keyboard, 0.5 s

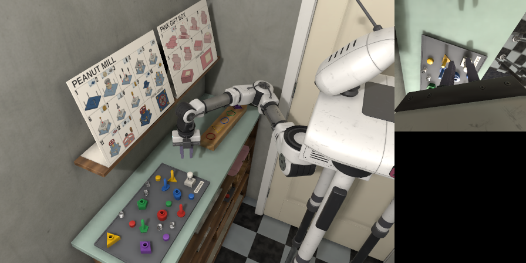R -36 886 911, 0 100 0, 100 0 9, 26. Base. Camera 1015, 1 64 77, 100 -1 0

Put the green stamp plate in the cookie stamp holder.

> a59 f9 s104
